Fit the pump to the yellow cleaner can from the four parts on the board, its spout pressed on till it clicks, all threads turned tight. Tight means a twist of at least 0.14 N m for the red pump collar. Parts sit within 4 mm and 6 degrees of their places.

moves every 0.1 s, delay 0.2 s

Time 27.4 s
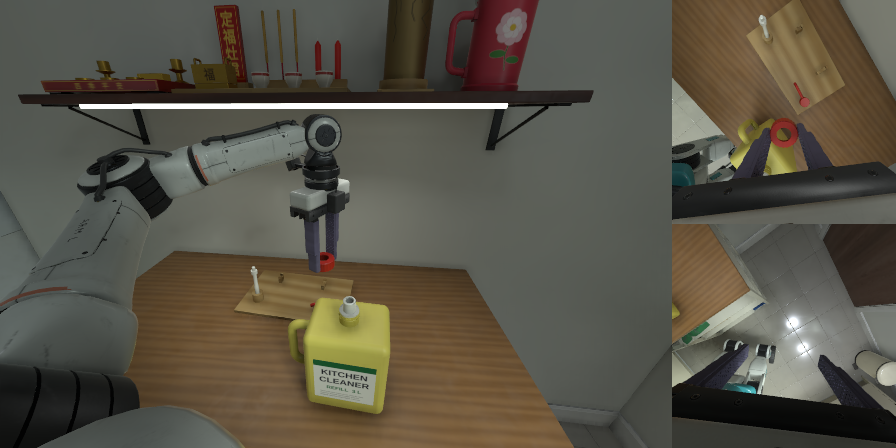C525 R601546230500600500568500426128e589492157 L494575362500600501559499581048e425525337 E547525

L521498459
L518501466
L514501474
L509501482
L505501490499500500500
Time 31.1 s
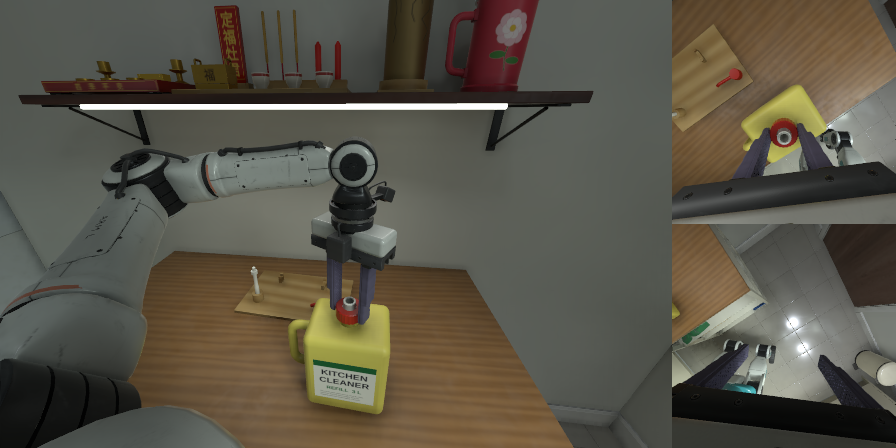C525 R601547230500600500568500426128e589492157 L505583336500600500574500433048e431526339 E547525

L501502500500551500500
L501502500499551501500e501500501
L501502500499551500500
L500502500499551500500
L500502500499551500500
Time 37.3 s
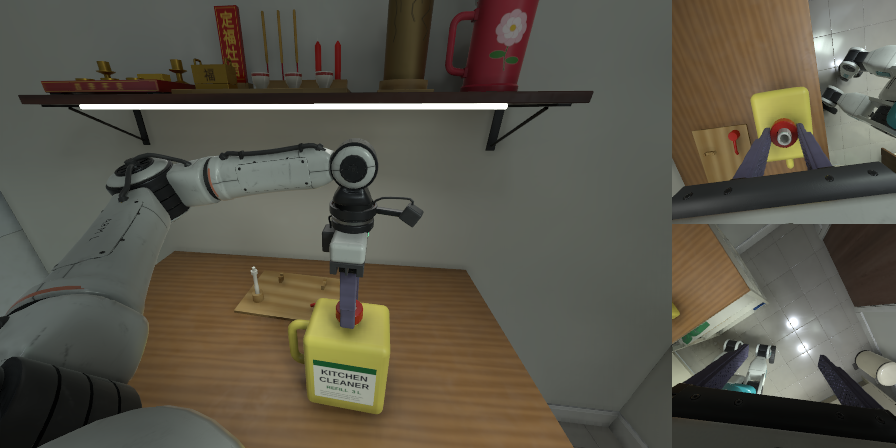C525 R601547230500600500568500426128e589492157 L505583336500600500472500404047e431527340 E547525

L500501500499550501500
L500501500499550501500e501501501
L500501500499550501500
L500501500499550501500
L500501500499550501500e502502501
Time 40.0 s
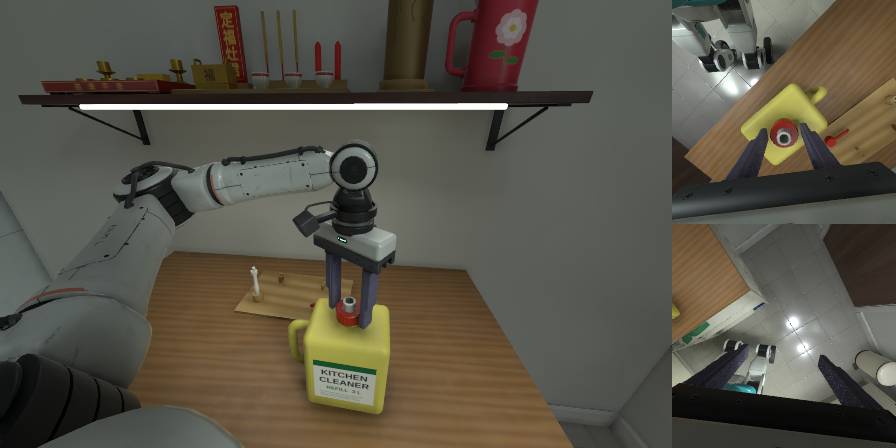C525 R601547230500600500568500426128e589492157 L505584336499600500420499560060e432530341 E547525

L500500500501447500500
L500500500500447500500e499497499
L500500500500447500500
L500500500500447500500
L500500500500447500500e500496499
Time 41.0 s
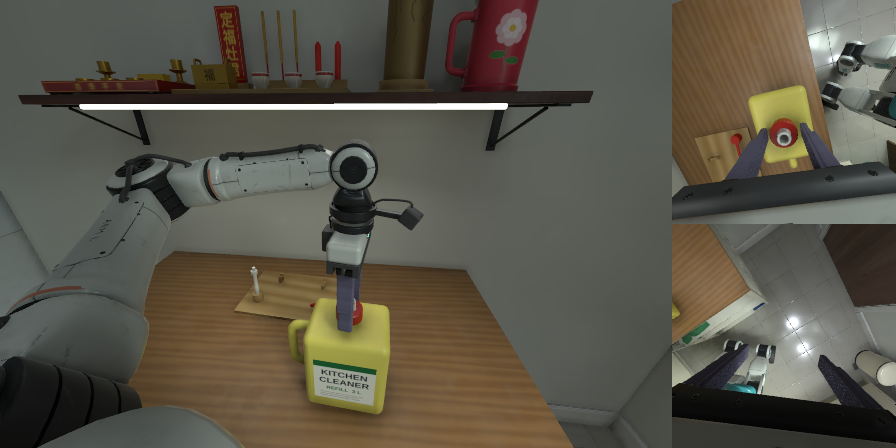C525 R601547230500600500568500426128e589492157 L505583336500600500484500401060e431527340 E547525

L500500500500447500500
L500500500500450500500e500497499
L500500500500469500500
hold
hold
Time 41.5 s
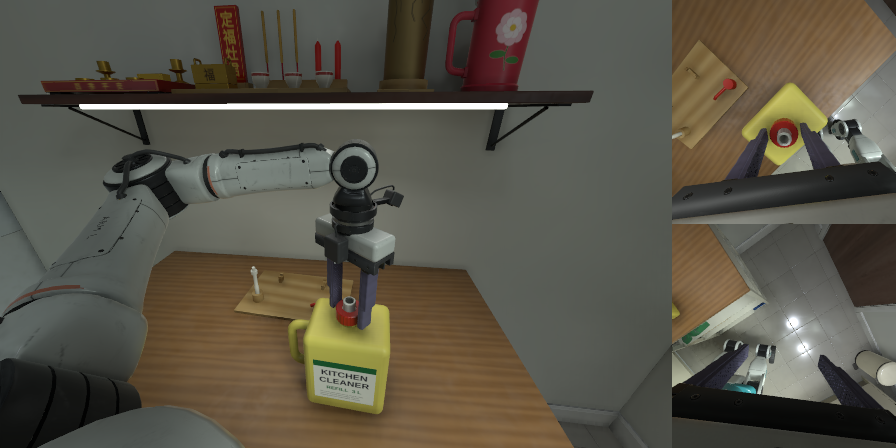C525 R601547230500600500568500426128e589492157 L505583336499600500572501430060e431525339 E547525

L500500500500500500460
L500500500500500500460
L500500500500500500460
hold
hold
L500500500500501500490
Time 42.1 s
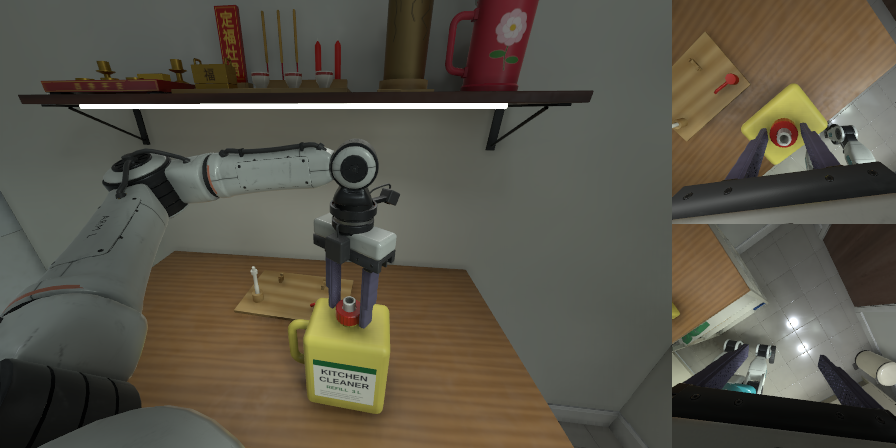C525 R601547230500600500568500426128e589492157 L505583336499600500574500433050e431525339 E547525

L500500500500504500490
L500500500500523500490
L500501500500543500500e500501500
L500501500500551500500
L500501500500553500500
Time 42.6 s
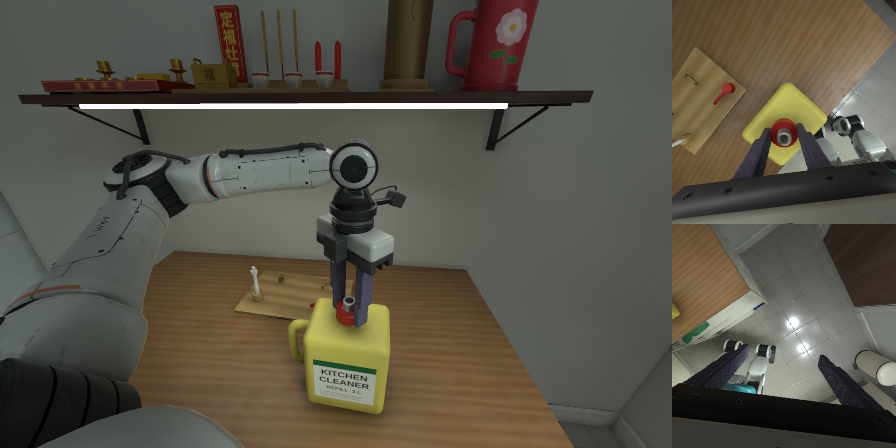C525 R601547230500600500568500426128e589492157 L505583336499600500555500417047e431526339 E547525

L500501500499553500500e501502501
L500501500499553500500
L500501500499554500500
L500501500499553500500
L500501500499553500500e501500500
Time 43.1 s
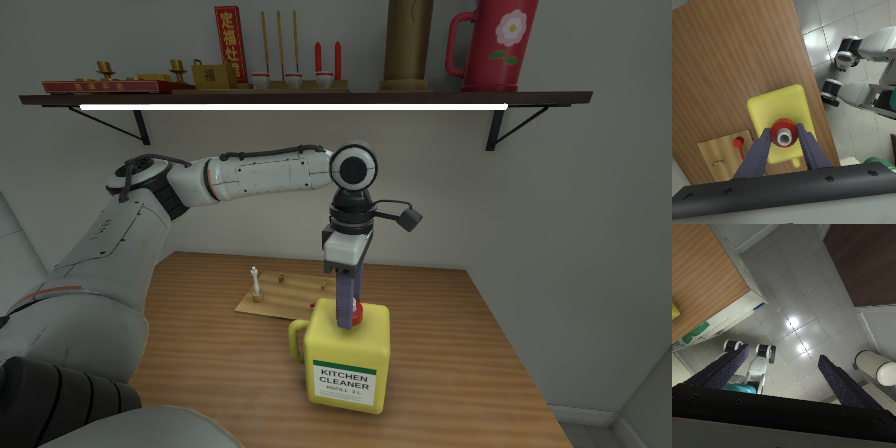C525 R601547230500600500568500426128e589492157 L505584336500600500458500409047e431527340 E547525

L500501500499553501500
L500501500499553501500
L500501500499553501500
L500501500499553501500e500500500
L500501500499554501500
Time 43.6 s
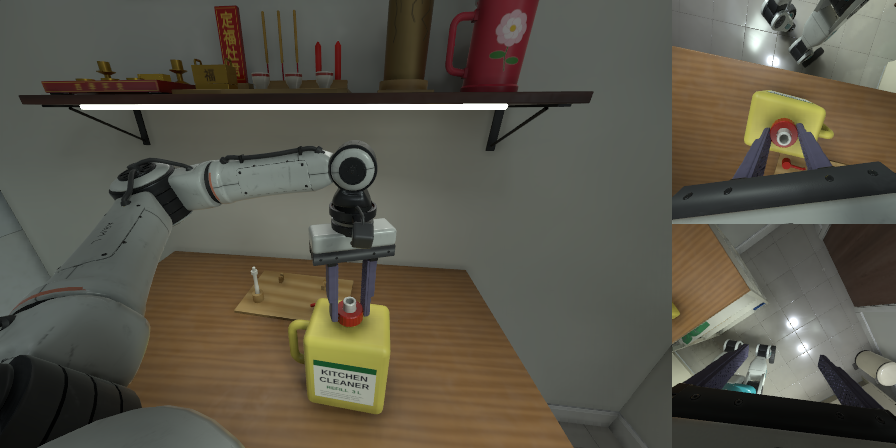C525 R601547230500600500568500426128e589492157 L505584336500600501401500489047e431529340 E547525

L500501500499554501500
L500501500500551501500
L500500500500542501500
L500500500500531501500
L500500500500518501500
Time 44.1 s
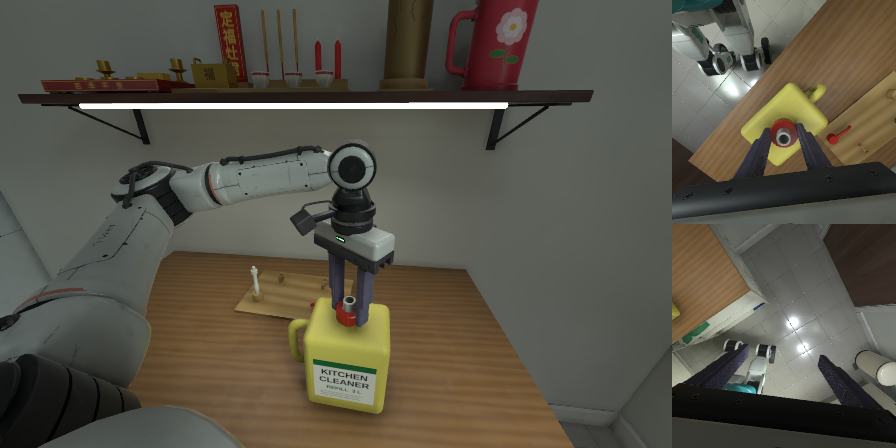C525 R601546230500600500568500426128e589492157 L505583336500600500436500576047e431530340 E547525

Le500498500
hold
hold
L500500500500501500519
hold
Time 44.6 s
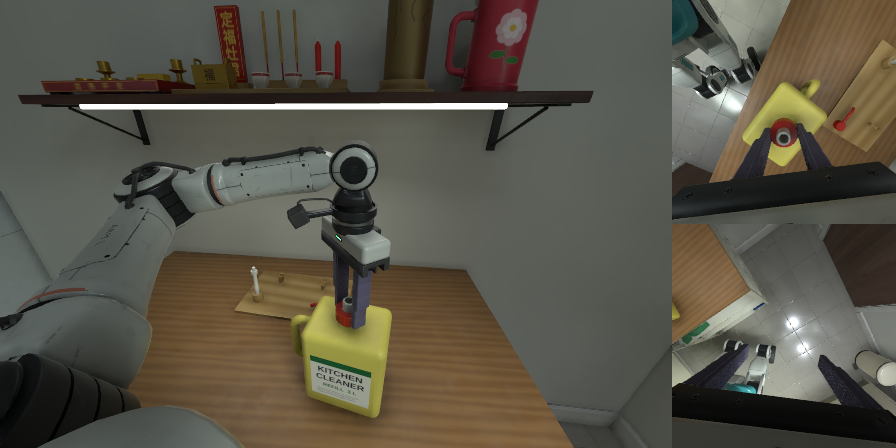C525 R601547230500600500568500426128e589492157 L505584336499600500452500588047e432530341 E547525

hold
hold
hold
L500500500500501500500
L500499500
L500494500
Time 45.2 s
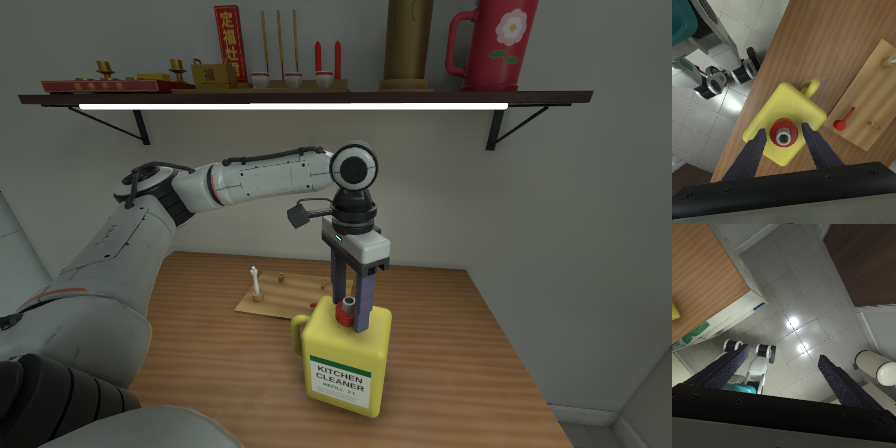C525 R601547230500600500568500426128e589492157 L505584336499600500453500588066e432530341 E547525

L500487500
L498479504501499499500
L495475510501497499500
L488480522502493499500
L482486535504490498500e482501494
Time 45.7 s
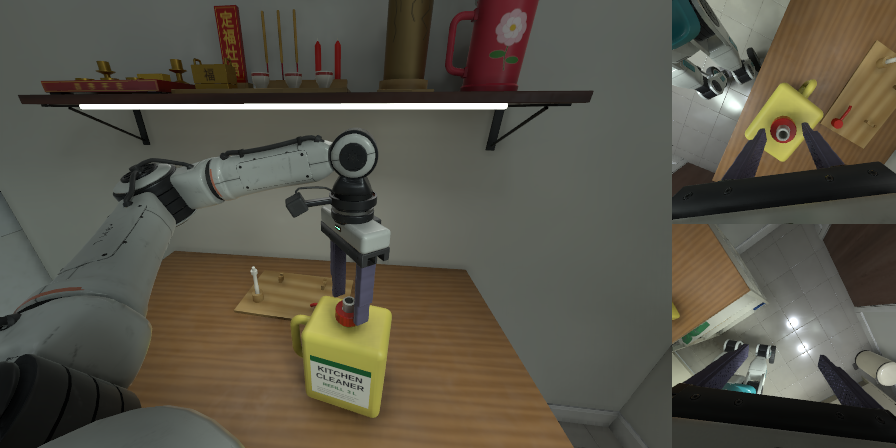C525 R601547230500600500568500426128e589492157 L505578337500600501453500588066e432529340 E547525

L476491542505488497500e477504492
L472494545506487496480
L470496546506486497500
L468497545506486497500
L467499543506486497500
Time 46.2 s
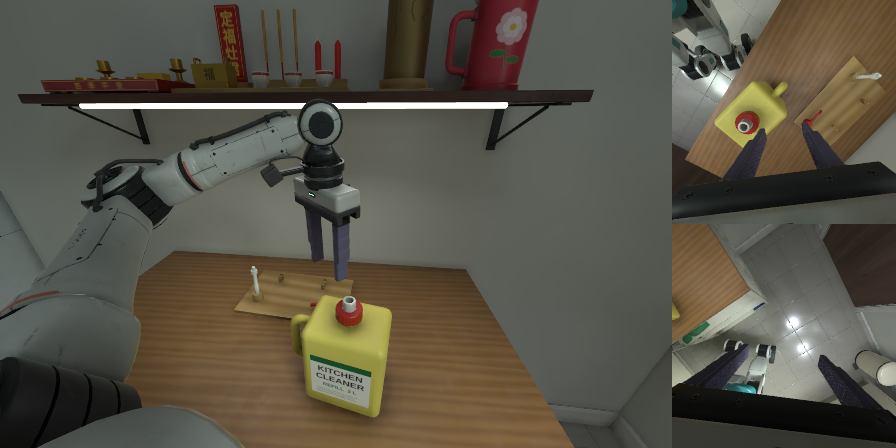C525 R601546230500600500568500426128e589492157 L494570356505600508437497578066e422530337 E547525

L465500542506486497500
L463502540506486497500
L462504538507486497500
L461507536507487497500
L459511534506487497500
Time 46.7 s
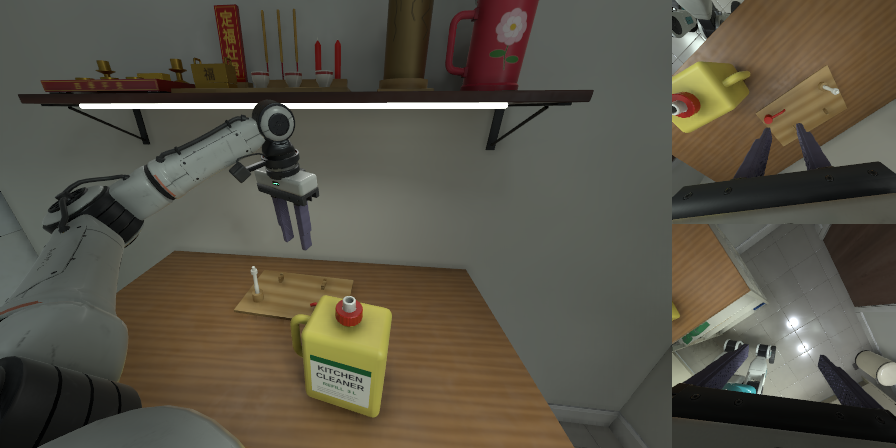C525 R601546230500600500568500426128e589492157 L475570379507598519418495557046e412537332 E547525

L459517529506486496500
L460523523506486496500
L464530515506487497500
L470535508506487497500e479517477
L478535500505488497500e482518478
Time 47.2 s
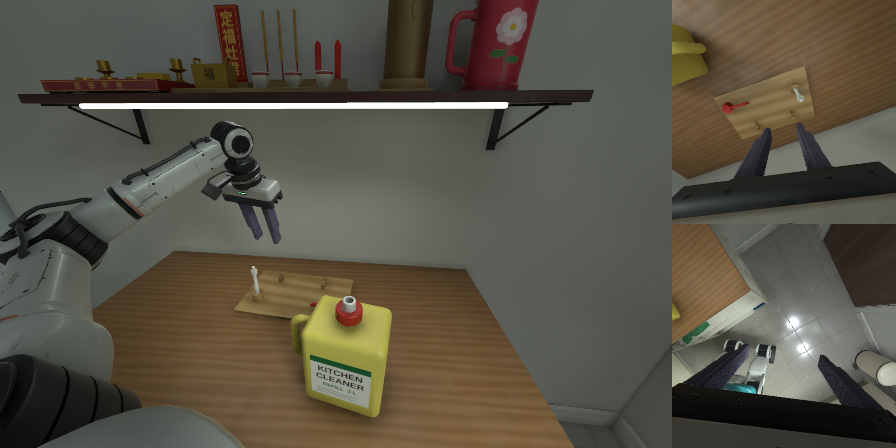C525 R601546230500600500568500426128e589492157 L453578397508595531406497533046e401543325 E547525

L486531495504490498500
L493524494503493498500
L496518494502496499500
L498510497501498499500
L499505499
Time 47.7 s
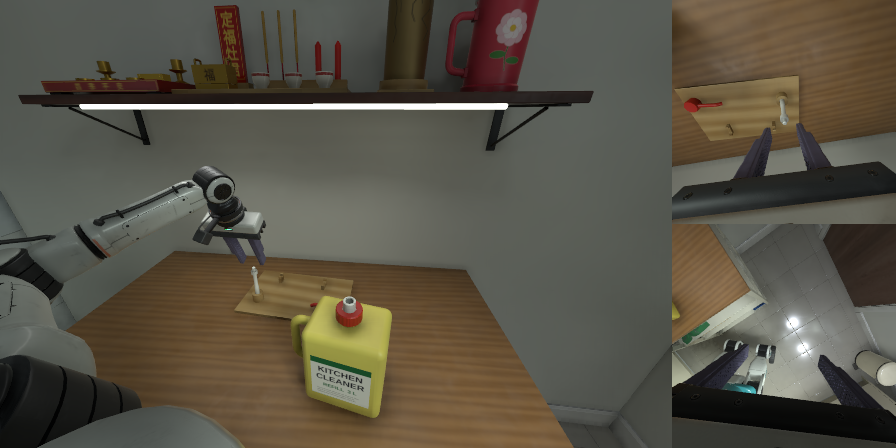C525 R601547230500600500568500426128e589492157 L442596397505591541401499513046e392551314 E547525

L500502499500499500500
hold
hold
hold
hold
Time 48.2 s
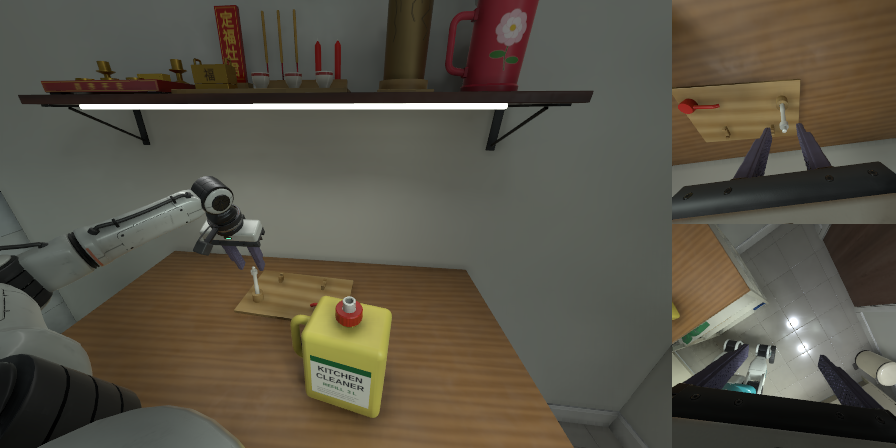C525 R601547230500600500568500426128e589492157 L441599396504591542401500511046e390552312 E547525

L500504501
L500509503
L500514505
L501516506
L501514505
L500509503
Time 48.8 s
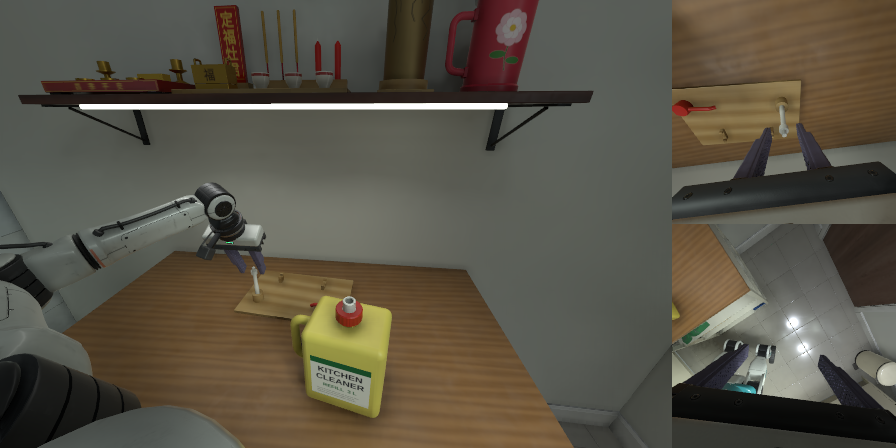C525 R601547230500600500568500426128e589492157 L441603398504591541401500511046e391552312 E547525

L500505501
hold
L500500500501500500500
L500499500501500500460
L500500500500500500460
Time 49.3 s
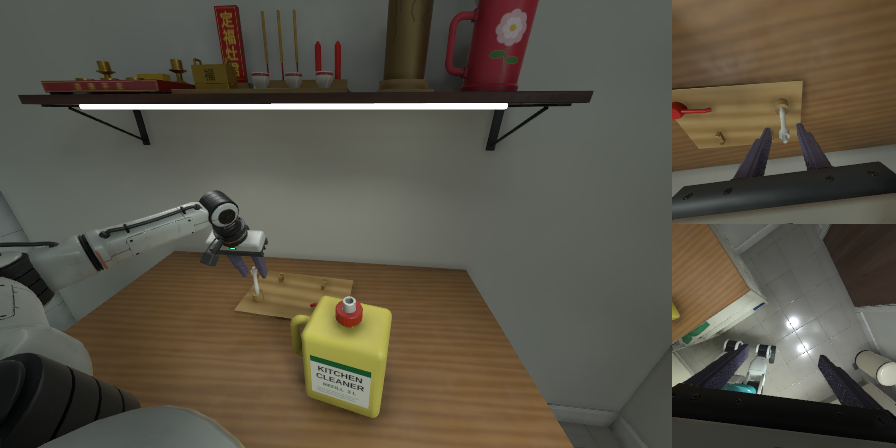C525 R601547230500600500568500426128e589492157 L441607399504591542401500511046e391551313 E547525

L500500500500500500460
hold
L500500500500500500460
L500500500500500500479
hold
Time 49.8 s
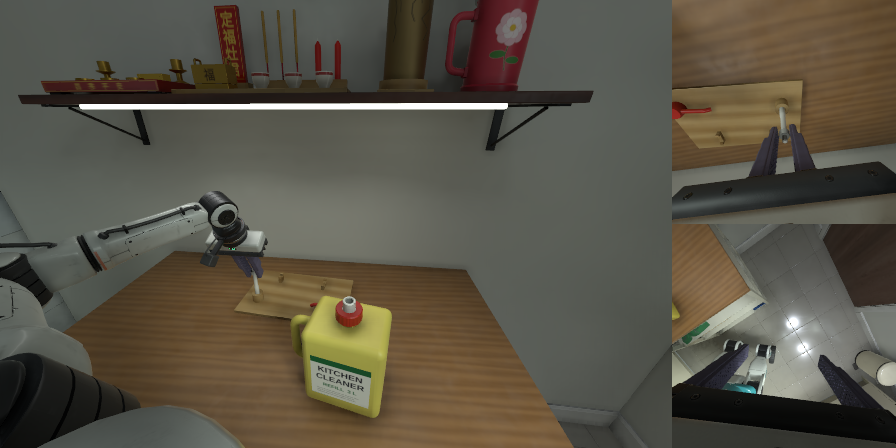C525 R601547230500600500568500426128e589492157 L441607399504590542401500511017e391551313 E547525

hold
L500493500
L500486500
L501477500500501500500e502503502
L502468499500502500500
L504460497499504500500
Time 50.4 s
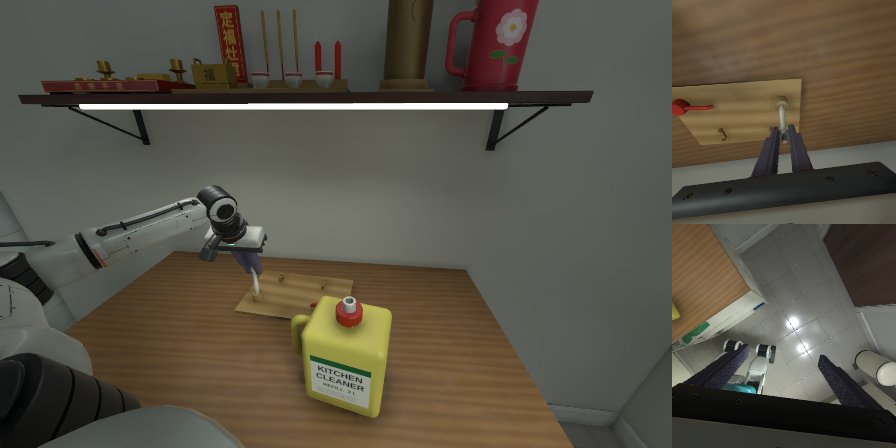C525 R601547230500600500568500426128e589492157 L441603399504590542401500511016e391551313 E547525

L508456493499507500500
L514454487500509500500
L520455482500510500500
L525460477499510500500
L529464474499510500500
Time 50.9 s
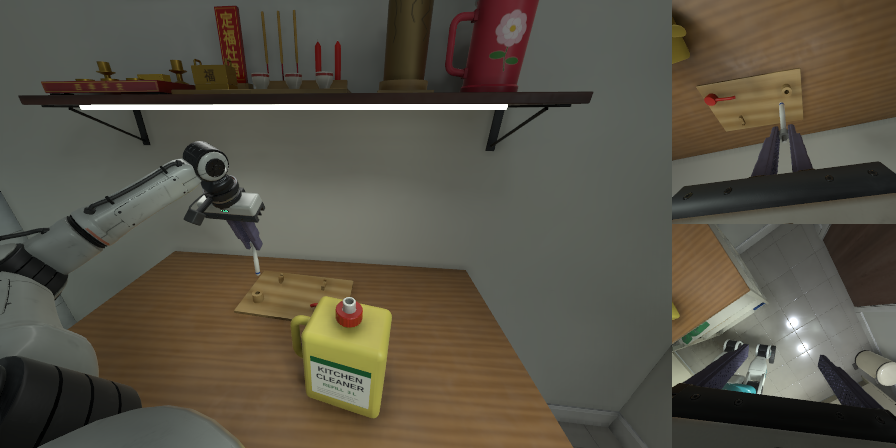C525 R601547230500600500568500426128e589492157 L446579394510590542403500523016e393550316 E547525

L532468471500510500500
L534473468499510500500
L536477466499510500500
L537479465499510500500
L538482464499510500500
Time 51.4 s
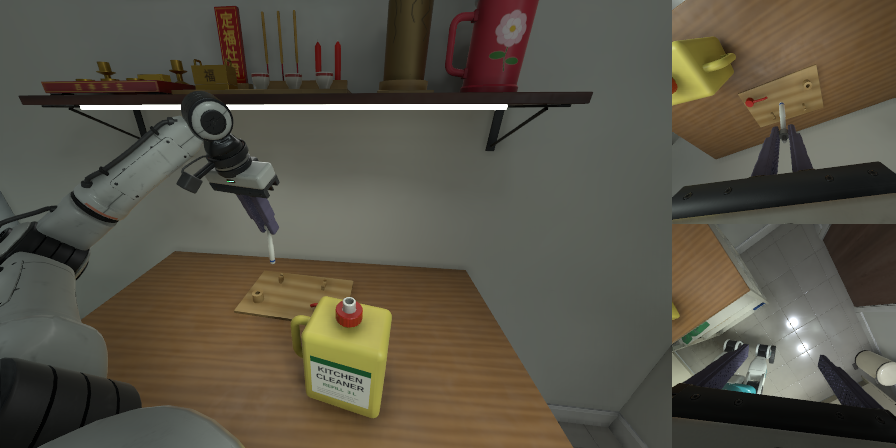C525 R601547230500600500568500426128e589492157 L463561378518591539409500541016e398545322 E547525

L539486464499510499500
L539489464499510499500
L539491463499510500500
L539494463499510500500e520481511
L538496464499510499500
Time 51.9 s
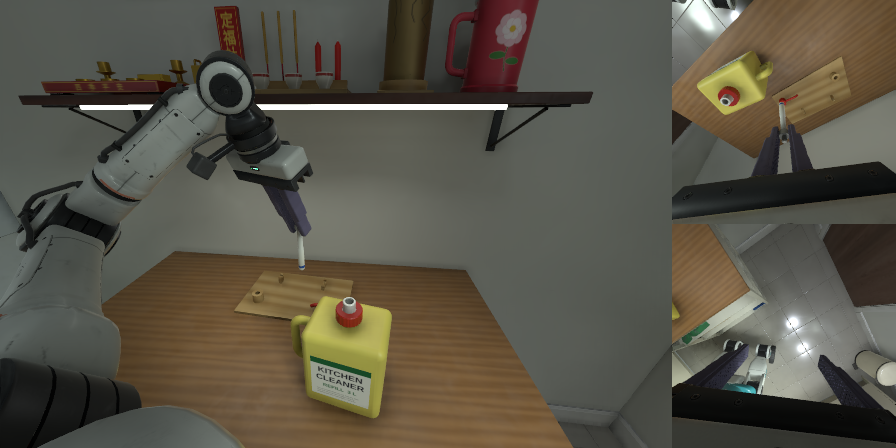C525 R601547230500600500568500426128e589492157 L484552358524591534418500558016e407538329 E547525

L534497467499508499500
L529501472499507500500
L522501479500506499500
L515501485500504499500
L509500492499503499500
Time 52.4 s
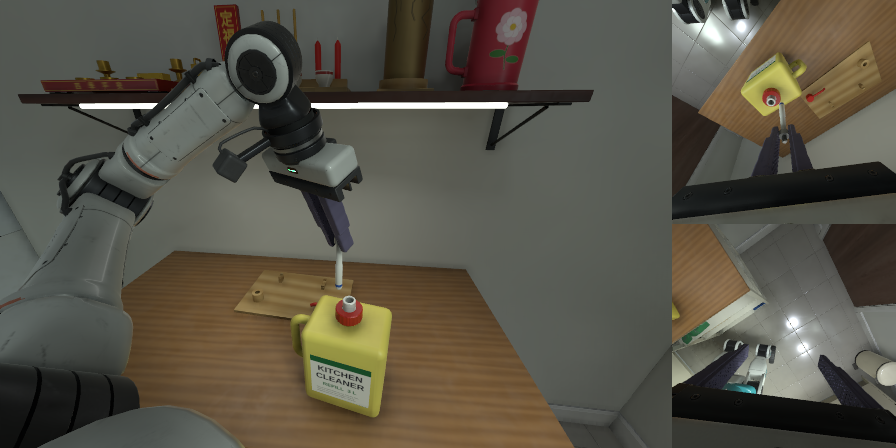C525 R601546230500600500568500426128e589492157 L502550340529591530428500570016e419527335 E547525

L505500497
hold
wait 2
L500500500
hold
hold
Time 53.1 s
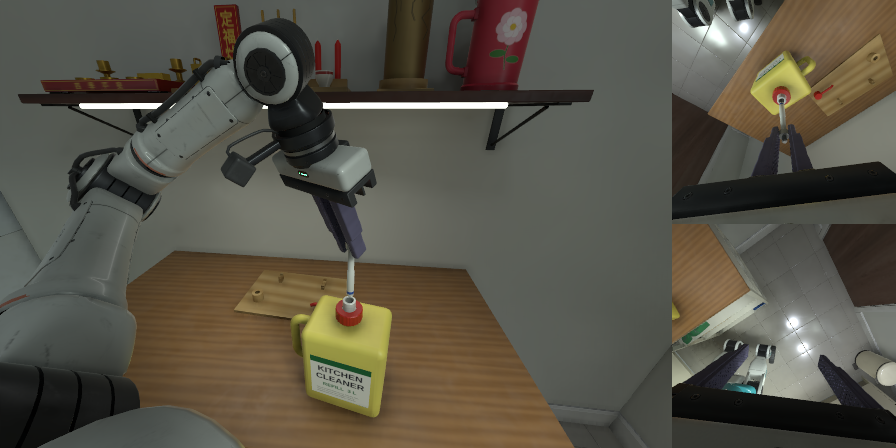C525 R601546230500600500568500426128e589492157 L506550337531591528431501572016e422526336 E547525

L499501499
L499503499501500501500
L500506499
L500510499
L499515499
L499518500
L500522500
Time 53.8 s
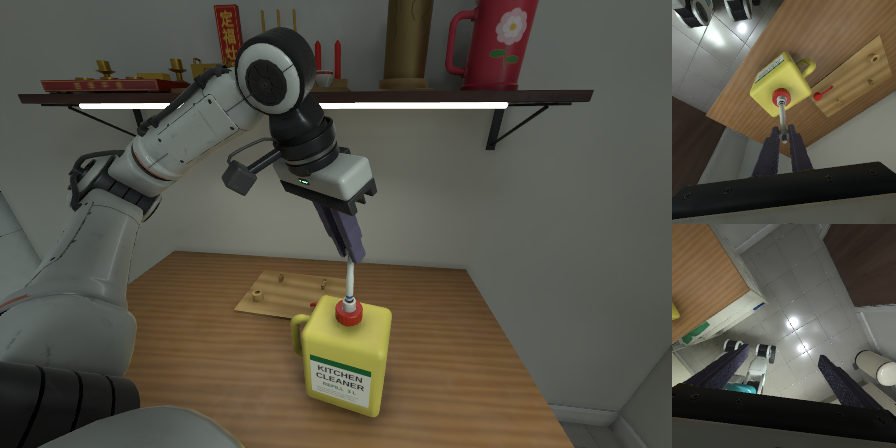C525 R601546230500600500568500426128e589492157 L506553336530591529431500572016e421526336 E547525

L500525500
L500523500
L500519500
L500513500
L500507500
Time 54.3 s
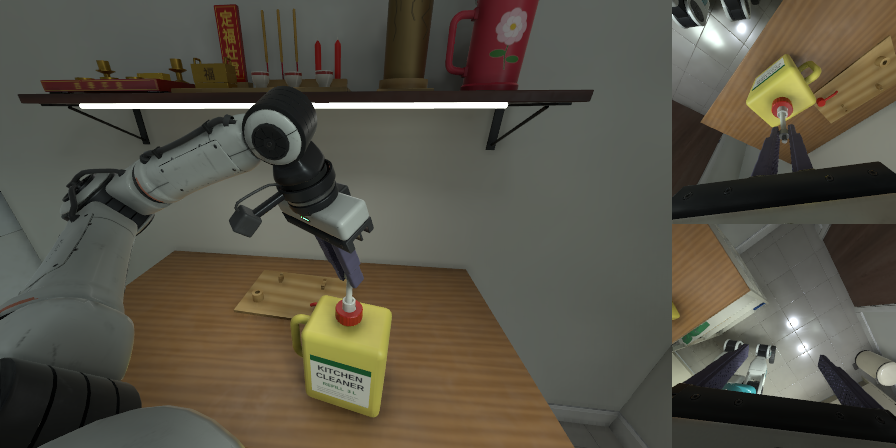C525 R601546230500600500568500426128e589492157 L506565336530591529431500572016e418532335 E547525

hold
hold
L500501500500500500540
L500501500500500500540
L500501500500500500540
